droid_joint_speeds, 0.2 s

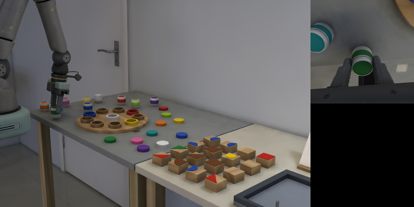R joints 1 19 5 146 -3 26 6, 287 18 48, -19 0 -98, 0 -100 0, 39. Torso joints 526. Camera -478 -1511 522, 63 73 -26, 75 -66 0

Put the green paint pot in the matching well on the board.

[0.13, -0.54, 0.03, -0.08, 0.09, 0.61, -0.18, 0.74, 0.000]
